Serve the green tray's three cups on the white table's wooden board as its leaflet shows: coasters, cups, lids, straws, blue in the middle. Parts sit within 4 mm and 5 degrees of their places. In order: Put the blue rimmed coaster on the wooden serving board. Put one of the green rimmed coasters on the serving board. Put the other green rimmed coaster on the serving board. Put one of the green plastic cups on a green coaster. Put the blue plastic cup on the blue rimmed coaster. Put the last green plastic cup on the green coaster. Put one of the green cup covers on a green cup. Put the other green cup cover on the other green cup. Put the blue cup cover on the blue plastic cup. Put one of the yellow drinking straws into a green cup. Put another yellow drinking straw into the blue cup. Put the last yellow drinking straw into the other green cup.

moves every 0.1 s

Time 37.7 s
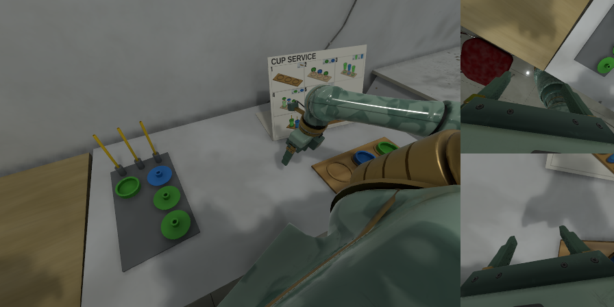C549 R551615348494599509576499564087e618551304 L411572233500600500574500567102e387521165 E457549

R445498491501494503500e476475546
R444498490501495503500e470478547
R444498490501495502500
R444498490501494502500
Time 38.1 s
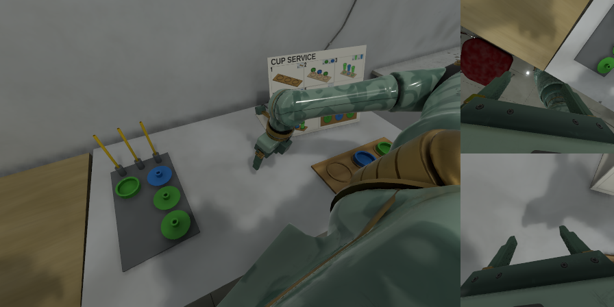C549 R530615344491599510572499569087e604541325 L411572233500600500574500567102e387521165 E457549

R444498490502494503500
R445498491502494503500
R445498491501495503500
R444498490501495503500
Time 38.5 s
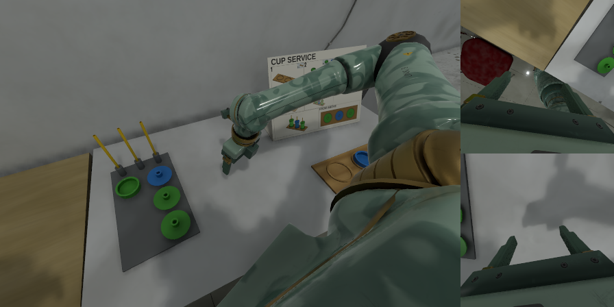C549 R503614339487598512565500576087e581536340 L411572233500600500574500567102e387521165 E457549

R444498490502494503500
R445499491502494502500
R445499491501495502500
R444499490501495503500
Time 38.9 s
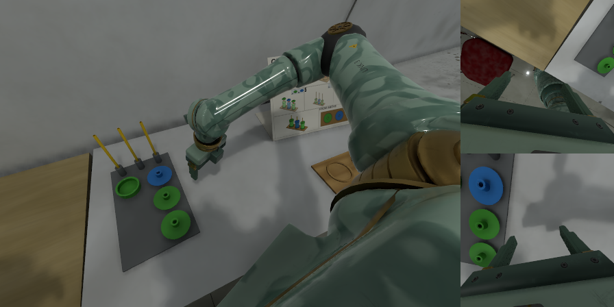C549 R482614335484598512560499580087e556534347 L411572233500600500574500567102e387521165 E457549

R444499490501494503500
R445499491502494503500
R445500491502495503500e449500493
R444499490501495503500
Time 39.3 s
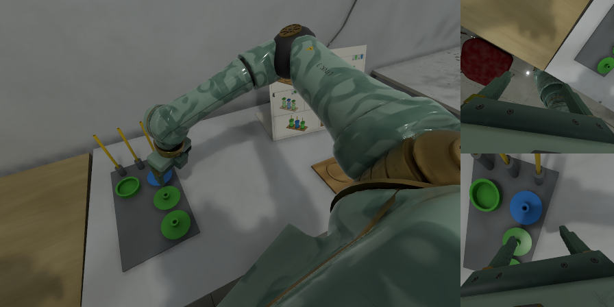C549 R454614330480597513552500585087e533534346 L411572233500600500574500567102e387521165 E457549

R445499490501495503500
R445499491501495503500
R447499492501496502500
R451499491
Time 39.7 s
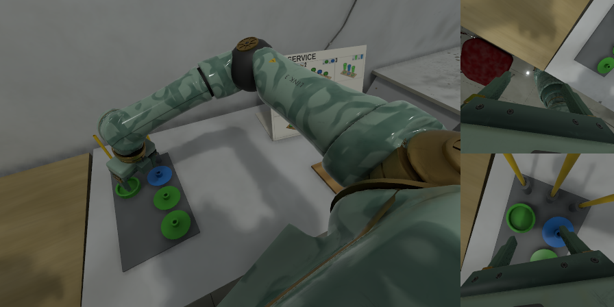C549 R434614326477597512547500588087e513538339 L411572233500600500574500567102e387521165 E457549

R460498493
R473498496
R486501498
R495504500
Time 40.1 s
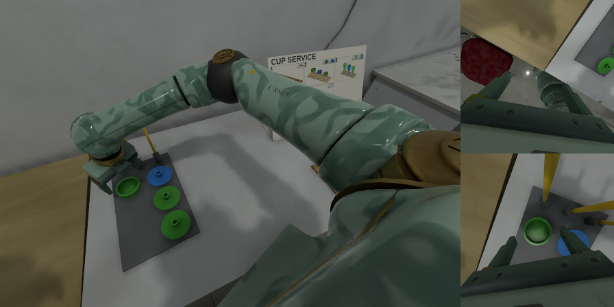C549 R421615323477596512547500588087e502540332 L411572233500600500574500567102e387521165 E457549

R499505500501499501500
R500503501
hold
hold
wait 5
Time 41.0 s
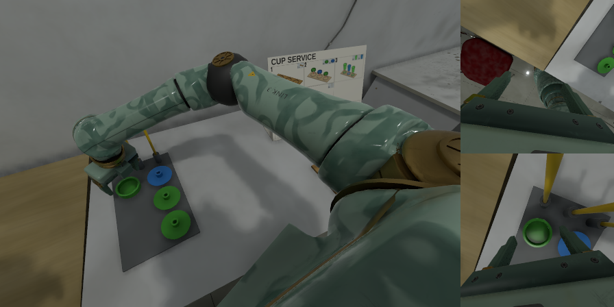C549 R421616324476596513546500589087e502541332 L411572233500600500574500567102e387521165 E457549

R500504499
R500510498
R500515499
R500517499
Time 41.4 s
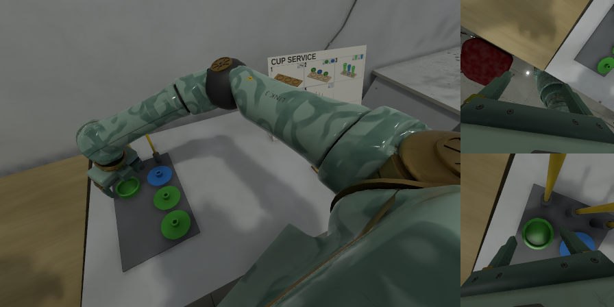C549 R421620323476596513546500589087e501544331 L411572233500600500574500567102e387521165 E457549

R501514499
R500508499500500500476
R500504499
R500502500
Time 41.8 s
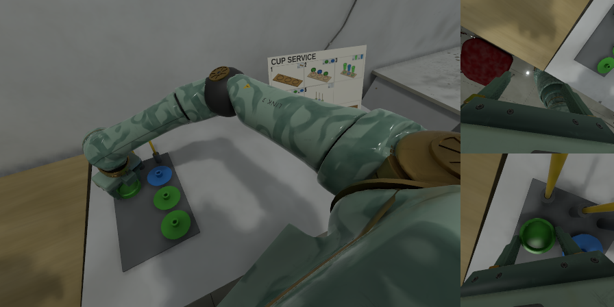C549 R420624323476596512546500589069e501547331 L411572233500600500574500567102e387521165 E457549

R501501500
hold
R501501500500500500493
R501501500500500500504
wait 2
R500493500500500500490
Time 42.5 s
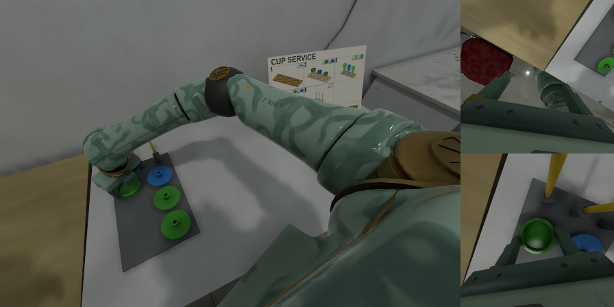C549 R421624323476596512546500589069e501547331 L411572233500600500574500567102e387521165 E457549

R502485500
R510476500
R520472501500502500500e518476514
R534474507500504500500e528474519
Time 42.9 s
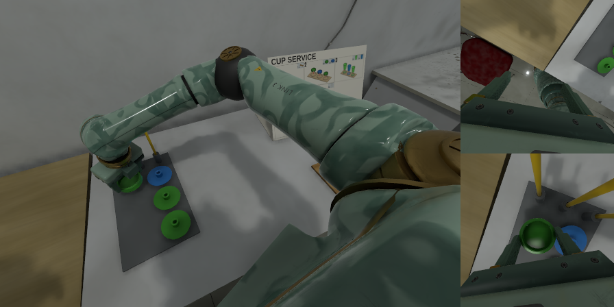C549 R427614324476596513548500588069e505540334 L411572233500600500574500567102e387521165 E457549

R545481513500506500500e540479522
R550490518500507500500e543486520
R551497521500507499500
R552503521499507499500
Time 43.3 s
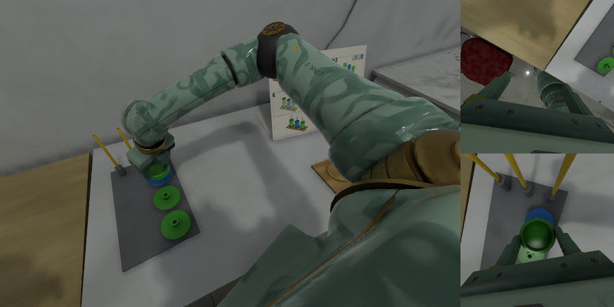C549 R448610332477596516556500583069e524533343 L411572233500600500574500567102e387521165 E457549

R552505520499507499500
R553506519500507499500
R553507518500507499500
R554507515500507500500
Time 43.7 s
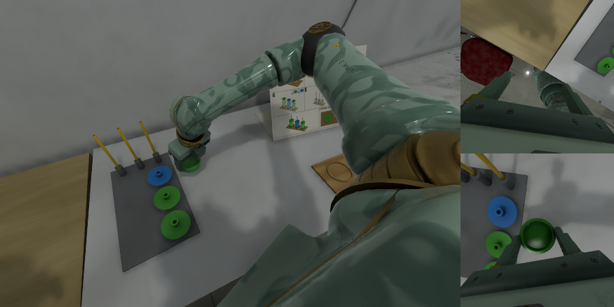C549 R471613341479596518565500576069e546534347 L411572233500600500574500567102e387521165 E457549

R555506513500507500500
R555505511500507499500
R555505509500507499500
R555504507500507499500e552502484
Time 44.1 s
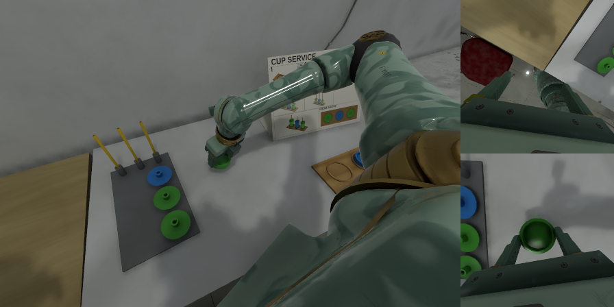C549 R493615345480596520571500570069e571536344 L411572233500600500574500567102e387521165 E457549

R555502505500507499500
R555500504500507499500
R557500503500508499500
R557500501500508499500
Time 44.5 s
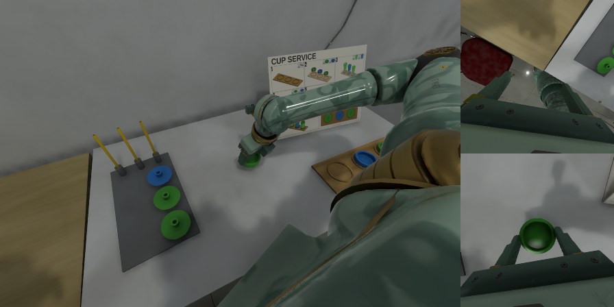C549 R520616347483596522580500561069e595539332 L411572233500600500574500567102e387521165 E457549

R556499500500507499500
R556498499500507499500
R557498498500507499500
R556497497500507499500e533509442
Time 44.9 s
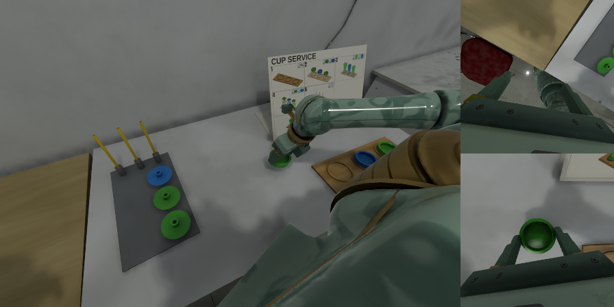C549 R542615347485596523585500553069e616543309 L411572233500600500574500567102e387521165 E457549

R556496497500507499500e527507441
R556497495500507500500e519503443
R556497495500507499500e514499447
R556496494500507499500e509499449
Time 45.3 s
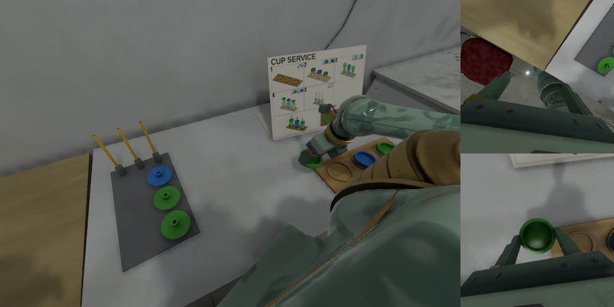C549 R566614346488596525590500544069e625545283 L411572233500600500574500567102e387521165 E457549

R555496494500507499500e505498454
R551497494500505500500e503490462
R545497494500503500500e501477476
R533497496e501474486
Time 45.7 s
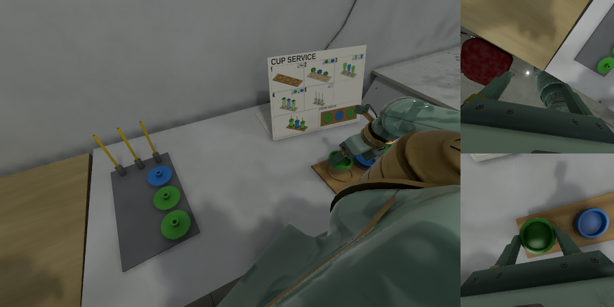C549 R590612343490596525593500537069e627540267 L411572233500600500574500567102e387521165 E457549

R521498498500500499500e500480496
R510502499e500487501
R502506500e500493504
R500505500
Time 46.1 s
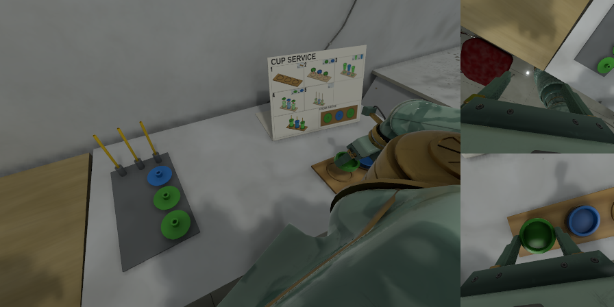C549 R594614343490596525593500537069e627534266 L411572233500600500574500567102e387521165 E457549

hold
hold
R499506499500500500504
R499512498e500498506
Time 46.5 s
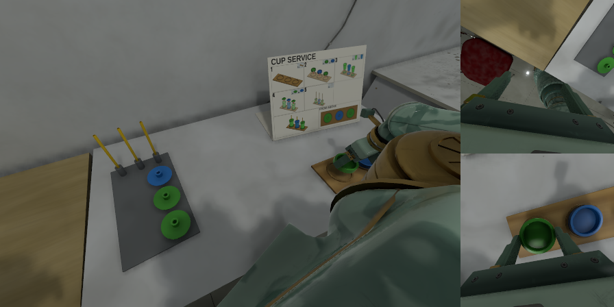C549 R594615343490596525593500537069e627534267 L411572233500600500574500567102e387521165 E457549

R500514498e500494509
R500515498e500493510
R499513499e500495509
R500510499e499497508
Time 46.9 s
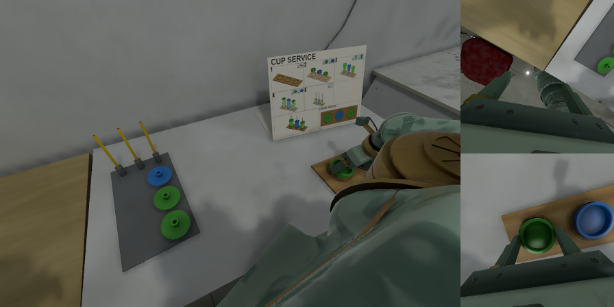C549 R594622342490596525593500537069e627532271 L411572233500600500574500567102e387521165 E457549

R500508500e500499505
R500506499
R500503499
hold
hold
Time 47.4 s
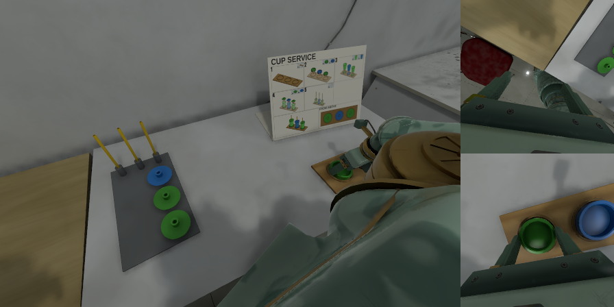C549 R594624342490596526593500537069e627532273 L411572233500600500574500567102e387521165 E457549

R500502500500500500513 L496498495500499500500
R500501500 L491497489500496500500
R500496500 L487496484500490500500
R500489500 L485496480499486500500
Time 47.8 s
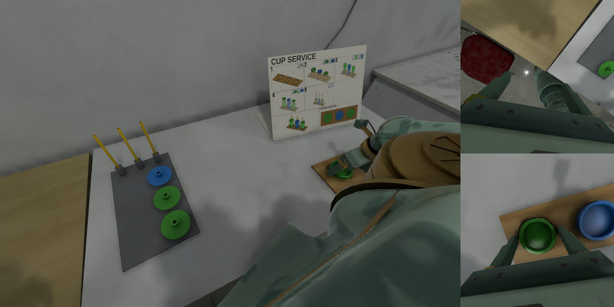C549 R594624342490596525593500537082e626531273 L408571230500600500571500571102e388523159 E457549

R501484499 L485496477499484500500
R499481499 L486496476500483500500
R491478498499499499500e499490497 L488497476500483500500
R480476497498497499520 L489498475500482500500
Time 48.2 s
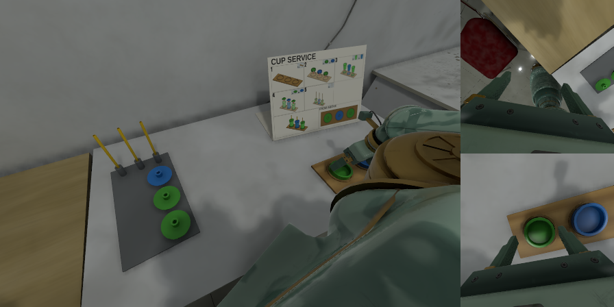C549 R593617342490596525593500537082e626527271 L402570220500600500551499586102e393528148 E457549

R469476496497496499500 L490498474499483500500
R461476495496494498500e496487520 L491498473499483500500
R458476495495494498500e496490525 L492499474500483500500
R458477496495494498500e495491529 L492499474499483500500
